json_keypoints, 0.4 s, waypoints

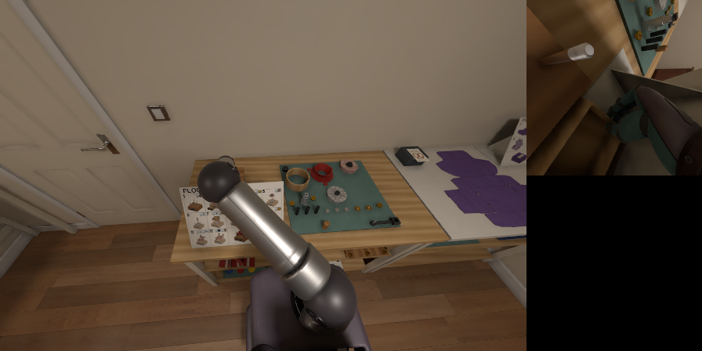R 460 230 72, -47 32 -82, -11 -95 -31, 1, tips 15 37 124, 24 54 125, 6 54 125, -10 43 55, -22 42 51. Base. Camera 20 150 828, 65 -5 -76, -8 -100 0
{"arm": {"points": [516.7, 191.3, 170.8, 461.4, 239.8, 75.5, 459.1, 219.6, 68.9], "thumb": [14.6, 37.4, 124.3], "index": [23.6, 53.8, 125.2], "middle": [6.4, 53.8, 124.6], "ring": [-10.0, 43.4, 55.4], "little": [-22.0, 41.7, 50.6]}, "base": [0.0, 0.0, 0.000]}

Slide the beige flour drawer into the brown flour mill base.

{"arm": {"points": [514.9, 193.0, 149.8, 462.2, 242.7, 53.6, 460.3, 223.9, 47.1], "thumb": [15.8, 52.3, 119.0], "index": [21.4, 44.1, 121.3], "middle": [6.1, 50.3, 122.9], "ring": [-10.4, 42.8, 55.5], "little": [-21.5, 41.7, 51.0]}, "base": [0.0, -0.8, 0.000]}
